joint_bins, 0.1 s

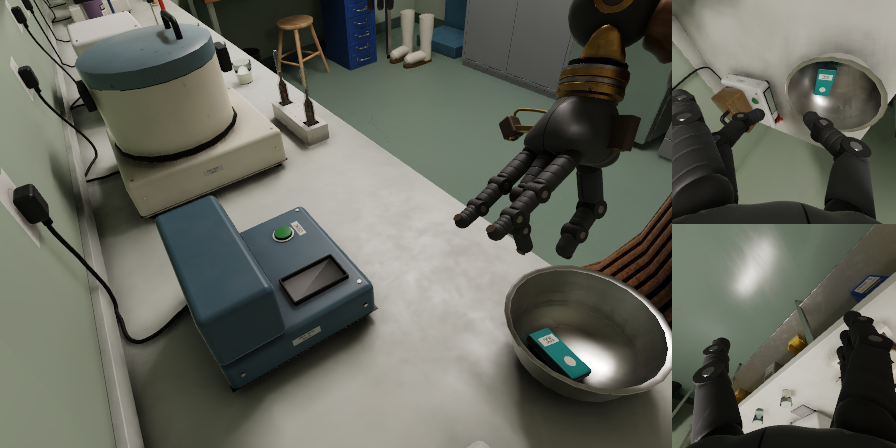R joints 53 0 61 0 -114 -90, 700 -237 233, 0 0 -100, 0 100 0, 126, tips 0 -75 145, 23 74 147, 0 74 147, -23 74 147. L joints -13 54 123 17 -103 56, 406 531 171, 14 57 -81, -77 -45 -45, 45, tips 0 32 145, 23 -99 132, 0 -30 147, -23 -99 132. Torso joints 917. Camera 514 885 501, 25 -70 -66, -96 -24 -11

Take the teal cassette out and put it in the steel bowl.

129 129 126 129 129 128 255 128 128 128 128 128 128 128 128 128 128 128 128 131 124 127 125 126 124 91 128 128 128 128 128 128 128 128 128 128 128 128 128
